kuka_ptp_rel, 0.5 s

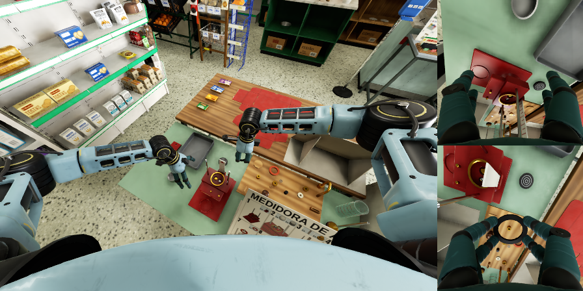R joints 84 33 -110 99 -99 68 -102, 445 -112 230, 1 0 -100, 99 -16 1, 38, tips 19 -27 131, 19 28 131, -19 28 131, -19 -27 131. L joints 61 49 -96 104 -108 56 53, 397 138 160, -2 -25 -97, 100 -6 0, 112, tips 19 66 131, 19 -66 131, -19 -66 131, -19 66 131. Torso joints 873. Base. Camera 125 -1 800, 55 -1 -84, -2 -100 0

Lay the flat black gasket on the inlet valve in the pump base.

R: PTP_REL {A1 2.91, A2 -3.07, A3 1.67, A4 3.53, A5 2.11, A6 3.19, A7 -15.30}
R: GRIP(23.4)
